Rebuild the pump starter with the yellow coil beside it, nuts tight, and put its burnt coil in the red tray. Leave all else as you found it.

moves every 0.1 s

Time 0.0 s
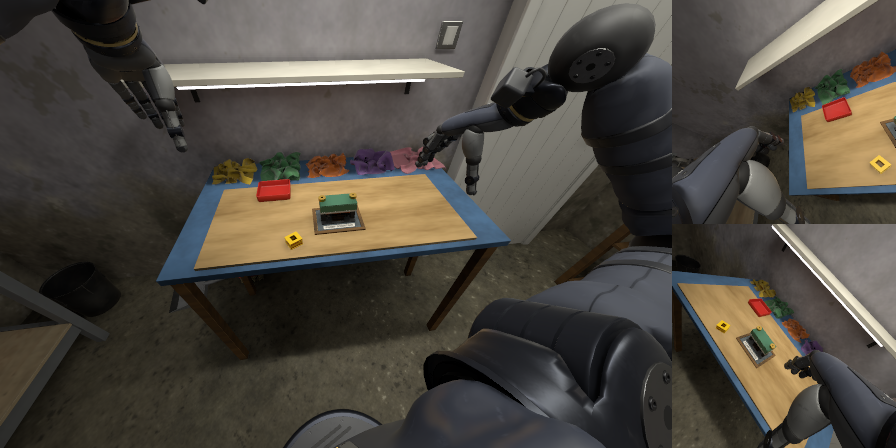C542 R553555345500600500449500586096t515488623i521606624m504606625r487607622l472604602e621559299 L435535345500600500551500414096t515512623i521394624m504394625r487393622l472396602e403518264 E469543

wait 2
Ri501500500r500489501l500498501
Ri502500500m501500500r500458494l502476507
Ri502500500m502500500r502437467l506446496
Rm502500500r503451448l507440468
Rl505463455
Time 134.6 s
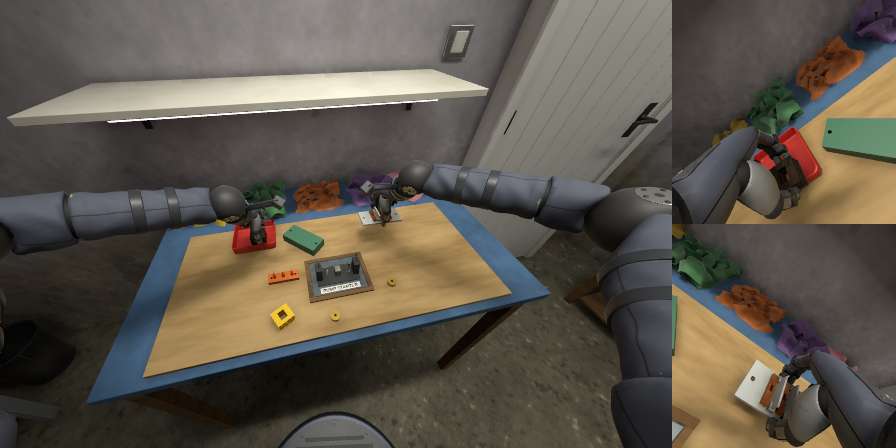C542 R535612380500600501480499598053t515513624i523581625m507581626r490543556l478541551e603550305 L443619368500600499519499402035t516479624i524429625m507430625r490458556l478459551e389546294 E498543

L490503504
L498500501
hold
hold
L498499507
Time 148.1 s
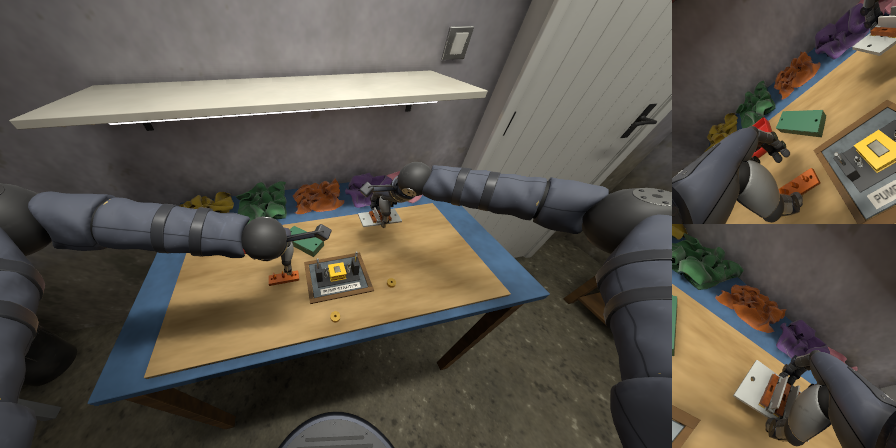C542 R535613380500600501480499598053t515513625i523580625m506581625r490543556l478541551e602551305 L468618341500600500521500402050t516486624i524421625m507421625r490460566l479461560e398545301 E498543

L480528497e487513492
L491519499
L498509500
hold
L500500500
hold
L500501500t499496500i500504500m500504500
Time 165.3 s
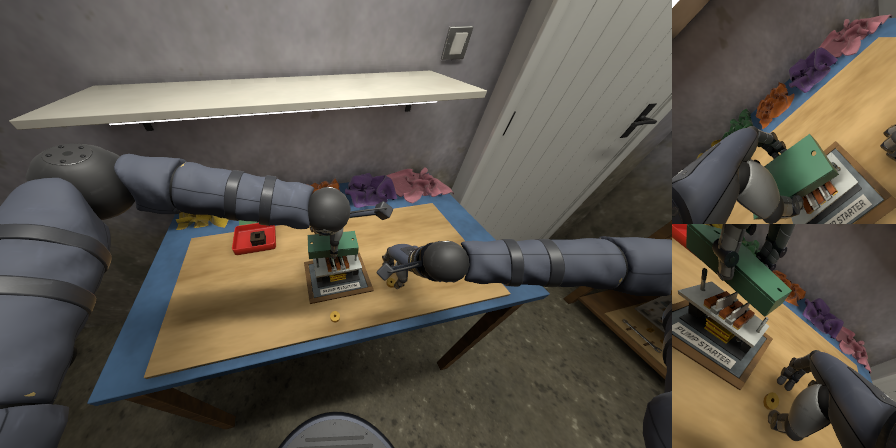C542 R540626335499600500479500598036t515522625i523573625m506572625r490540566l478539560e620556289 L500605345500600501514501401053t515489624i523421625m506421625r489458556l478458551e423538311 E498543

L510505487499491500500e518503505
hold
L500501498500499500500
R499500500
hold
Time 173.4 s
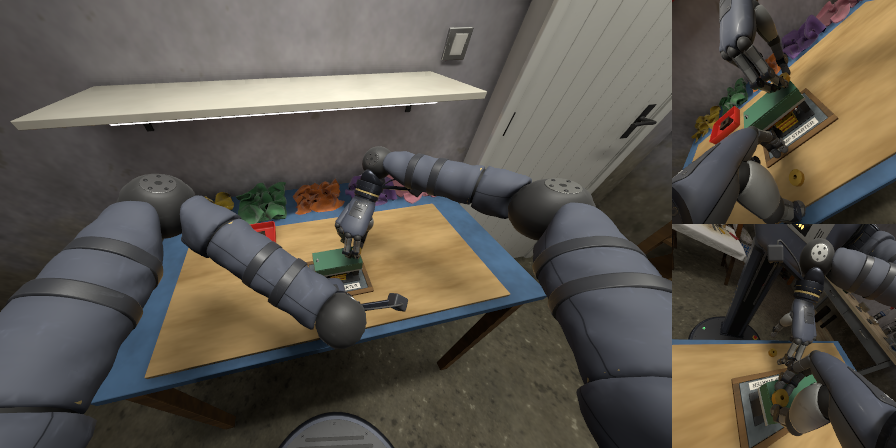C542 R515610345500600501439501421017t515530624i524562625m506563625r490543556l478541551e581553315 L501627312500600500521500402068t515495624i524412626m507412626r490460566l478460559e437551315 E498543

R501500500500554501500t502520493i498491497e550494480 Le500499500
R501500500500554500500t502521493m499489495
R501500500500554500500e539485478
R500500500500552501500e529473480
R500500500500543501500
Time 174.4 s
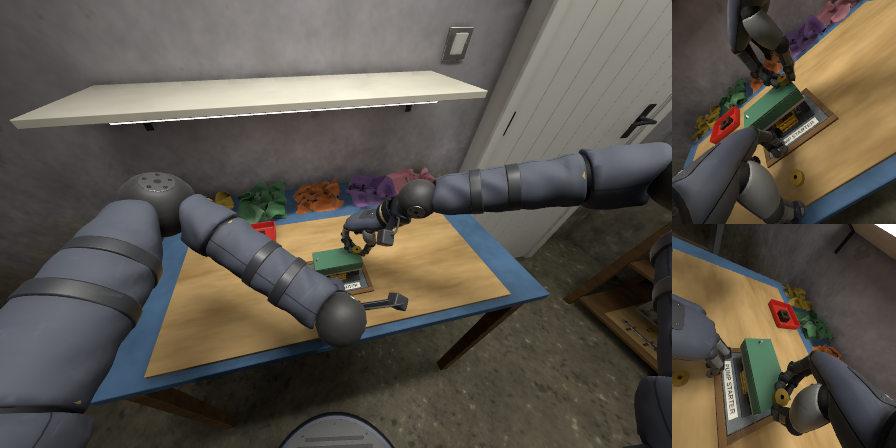C542 R515610345500600500418500557017t515531624i524562625m506563625r490543556l478541551e602530301 L501626312500600500521500402068t515495624i524412626m507412626r490460566l478460559e437550315 E498543

R500500499500526500500t501516495i498492497m500490496e502508501
R501500499500528500500t502519493i498490496m499488495
R501500500499534500500t503520493
R500500500500542499500
R500500500500548499500e471502518
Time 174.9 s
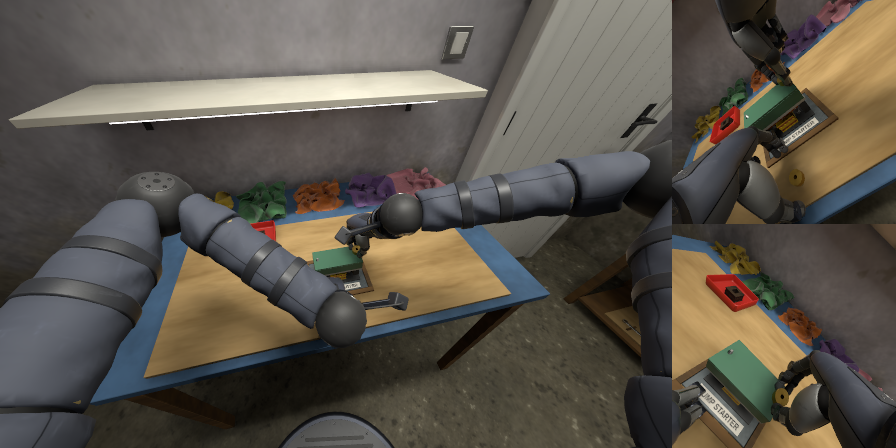C542 R515610345500600500468500595017t515531624i524563625m506563625r490543556l478541551e599533305 L501626312500600500521500402068t515495624i524412626m507412626r490460566l478460559e437550315 E498543

R500500500500552500500t501517494i498490497
R500500500500554500500t501519493e456499520
R500500500500555500500t501518494
R500499500499555500500t501516495i498492498m500491496e453506516
R500499500499555500500t501515495i499493498
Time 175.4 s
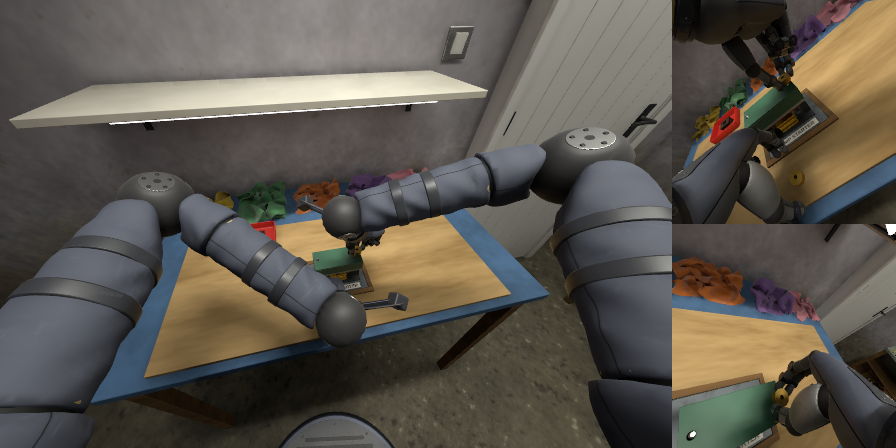C542 R515610345499600500563501578017t516531624i523563625m506563625r490543556l478541551e577535314 L501626312500600500521500402068t515495624i524412626m507412626r490460566l478460559e437550315 E498543

R500500500500542499500t501517495i499491498m500490496
R500499499500520499500t501520494i498490497
R500499499500505500500t501518494i498492497
Rt501515495i498493497m499491496
Rt501517494i499492497m499490496
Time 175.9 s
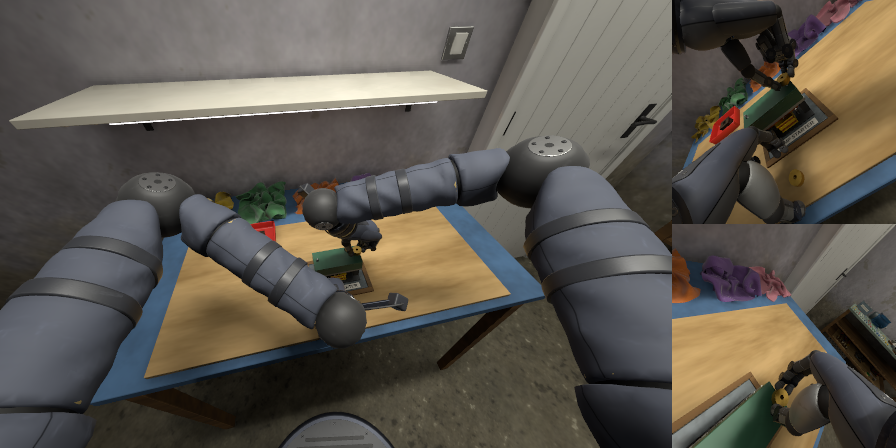C542 R515610345500600501582500557017t515530624i523562625m507563625r490543556l478541551e569538317 L501627312500600500521500402068t515495624i524412626m507412626r490460566l478460559e437550315 E498543

Rt501509498i499496499m500495498
R501499499t500500501i500500501m501500500
R501499500500489500500t500498500i500501500m501501500e507495498
R501500500500470500500t500498500i500502500m500503500
R501500500500455500500t500497500i500503500m500504500e534488490
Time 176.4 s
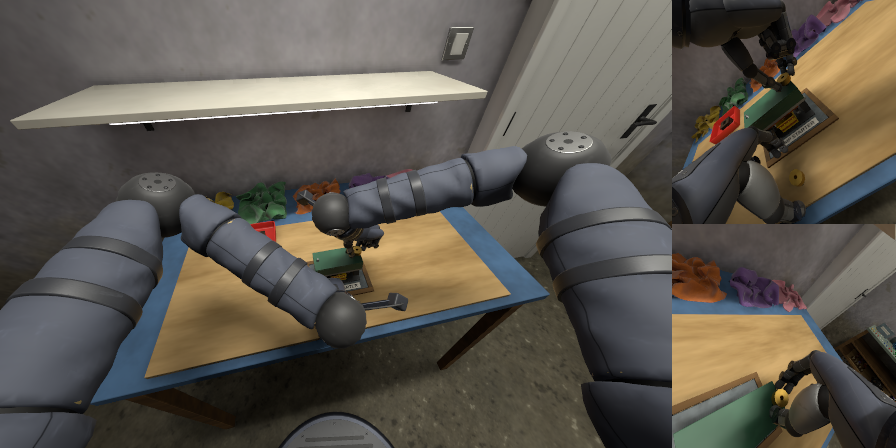C542 R515610345500600500569500573022t516528625i524564625m507565625r490543556l478541551e573536316 L501627312500600500521500402068t515495624i524412626m507412626r490460566l478460559e437550315 E498543

R501500500500446500500t500497500i500504500m500504500
R500499500500441500500i500503500m500502500e549495482
R500499499500440500500i500502500r500498504l501498503
R500499499501444501500r500499504l500498505e544500478
R501500500501451501500r500498507l500499504
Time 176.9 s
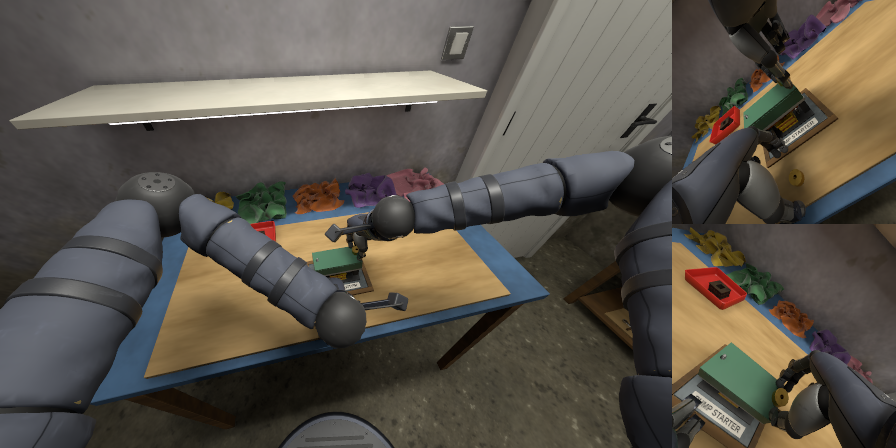C542 R515610345500600500463500593029t515525625i524568626m507568625r490541560l478539555e596533306 L501626312500600500521500402068t515495624i524412626m507412626r490460566l478460559e437550315 E498543

R500500500500456501500m499500500l500500502e520491485
R500500501499462500500r500499505l500500502
R500498502500468500500r500500502
R500499501500472501500r500500502l500500502
R500500501500473501500e508518500
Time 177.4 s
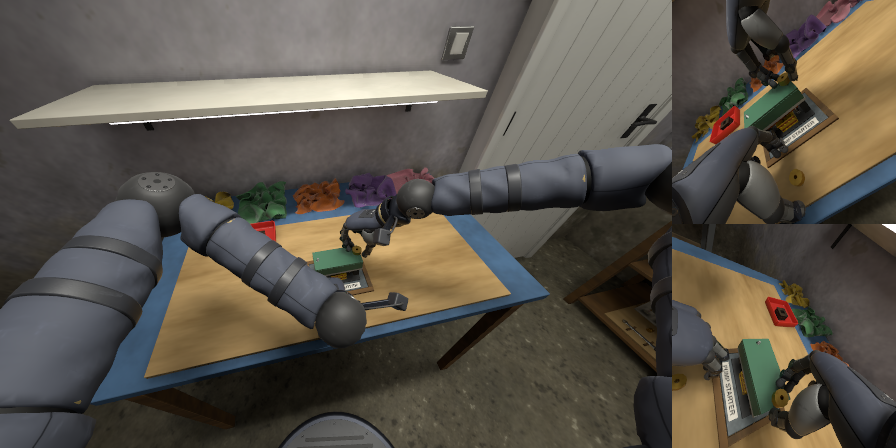C542 R515610345500600500418500557029t515525625i524568626m506568625r490540565l478539557e603530302 L501626312500600500521500402068t515495624i524412626m507412626r490460566l478460559e437550315 E498543

R500500501501471500500l501500502
R501500500500468500500 L500500500
R500500499500466500500
R499500499500464500500
R499500500500457500500
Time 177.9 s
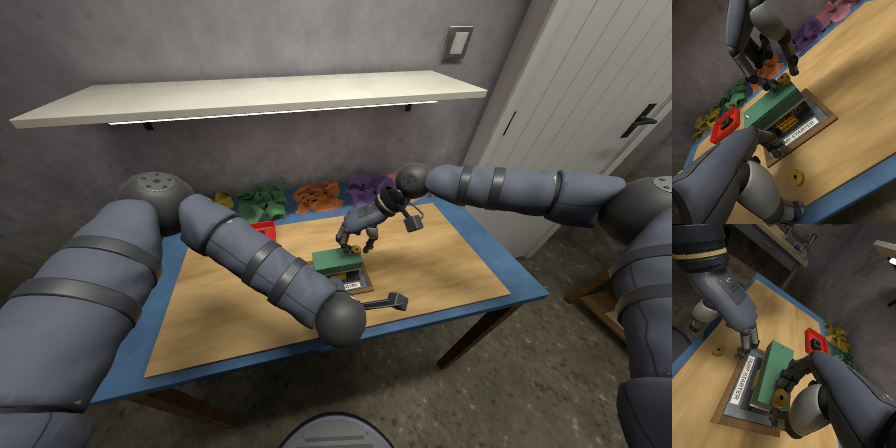C542 R515610345500600500400500493029t515525625i524568626m506568625r490540566l479539559e603546305 L501626312500600501521500402068t515495624i524412626m507412626r490460566l478460559e437550315 E498543

R500500500500449500500e470519519
R500500500500443500500
R499499500501440500500e450508523
R499500500501440500500e446503520
R500500500501440499500
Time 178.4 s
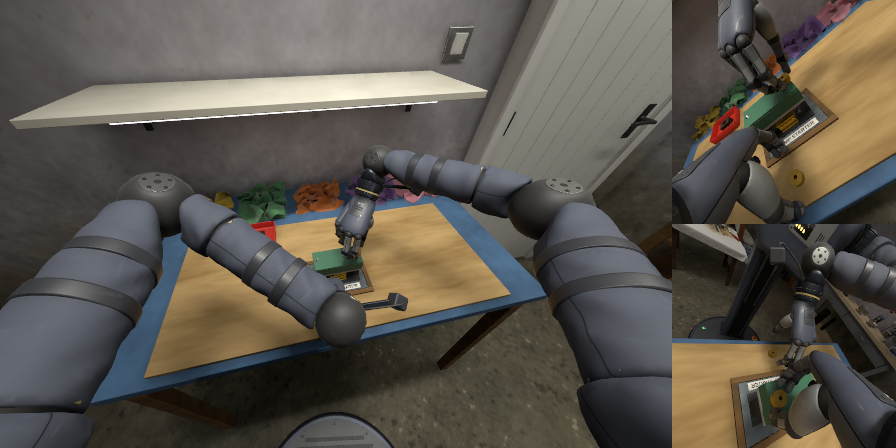C542 R515610345498600500448500414029t515525625i524568626m506568625r490540566l479539559e581553315 L501626312500600500521500402068t515495624i524412626m507412626r490460566l478460559e437550315 E498543

R500500500500457499500e461498509
R500499500500481499500
hold
hold
hold
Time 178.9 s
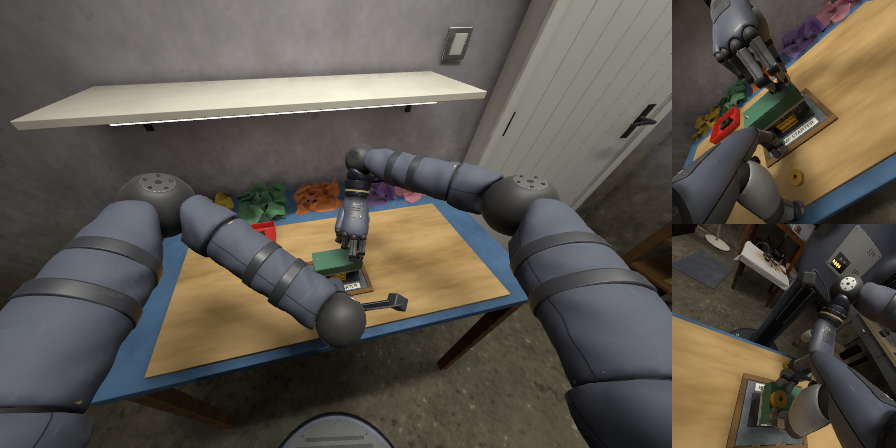C542 R515610345499600500485500401029t515525625i524568626m506568625r490540566l479539559e571553318 L501627312500600500521500402068t515495624i524412626m507412626r490460566l478460559e437550315 E498543

hold
Rt500506500i500494500m500496500
R500500500500501499500
Rt499506500i500494500m500495500
R500500500500501500500t500500499i500494499m500495500
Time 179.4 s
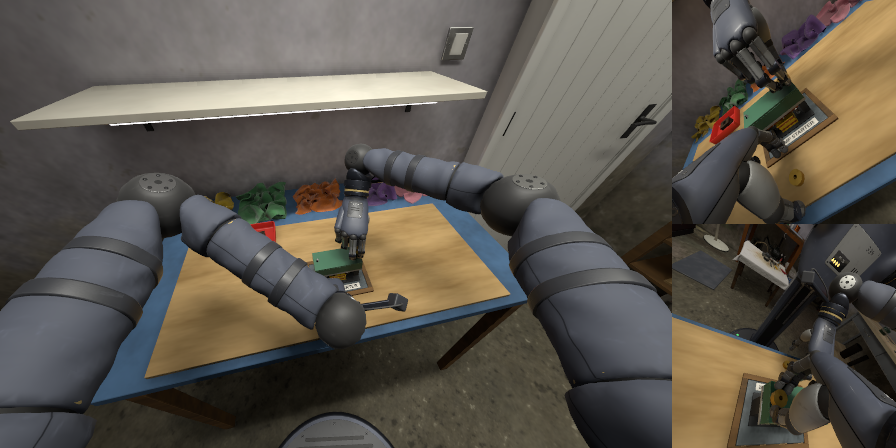C542 R515610345500600500484500401021t515528625i524563626m506564625r490540566l479539559e571553318 L501627312500600500521500402068t515495624i524412626m507412626r490460566l478460559e437550315 E498543

Ri500499499m500495500
R500500499500505500500t500507498i499496499m500499499
R500500500500524500500t501516496i499493498m500497498r500500497l500500498
R500500500500543500500t502523493i498490497m500494496e540500491
R501500500500554500500t502518496i498492498m500495498r500500497l500500497
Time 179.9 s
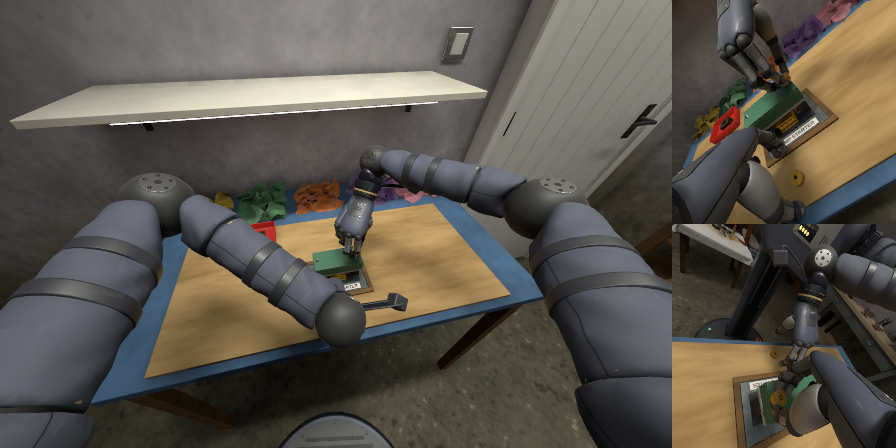C542 R515610345500600500452500413017t514530624i524562626m506562625r490540564l479540558e580553316 L501627312500600500521500402068t515495624i524412626m507412626r490460566l478460559e437550315 E498543

R501500499500558501500t503517495i498491497m500494498r500500497e552494480 Le500500500
R500500499501559501500t504519494i498489496m500492497r500500497l501501498
R500500499500557500500t505521493i498488496m500491496r500500497l501501498e542484477
R500500500500550501500t506522493r500500497l500501498
R500500500500542501500l500500498e517473486
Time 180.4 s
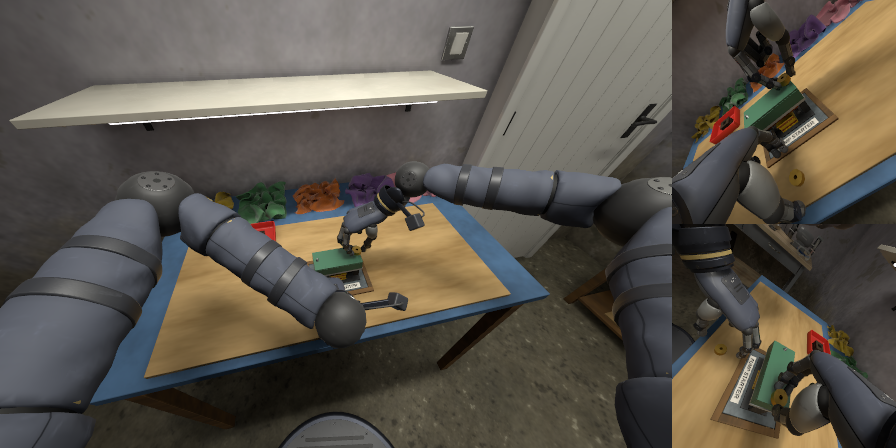C542 R515610345500600500400500504017t514531624i524562626m506563625r491540559l479541554e602546305 L501626312500600500521500402068t515495624i524412626m507412626r490460566l478460559e437550315 E498543

R500500500500537501500t505520494r500501497l500500498
R499500500500533500500t505521493l500501498e498462493
R500500499500529500500t505520493m499492497r499501498e493468496
R500500499500528500500t504516495i498491497m499494498r499501499l500501499e494481498
R500500499500528500500t505516495i498490497
